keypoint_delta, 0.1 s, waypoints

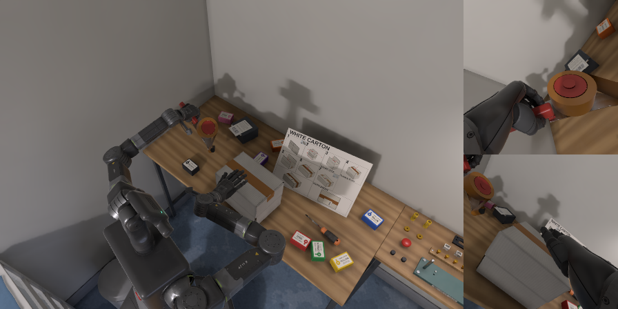R -55 1258 790, 24 92 31, 56 -40 73, 30, tips 55 104 75, 27 144 97, 4 153 102, -18 144 98, -40 124 84. L -240 1245 1233, -4 90 44, -73 28 -63, 17, tips 7 -29 124, 20 -61 126, 4 -62 124, -12 -62 121, -26 -63 109. Base. Camera 2273, -3 78 62, 100 3 0

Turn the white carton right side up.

R499500499504498504499501497i500499501m500499501r500499501l500500500 L472564567482508440452526430t505470489i500514495m500504499r501507498l499503500 B500500500
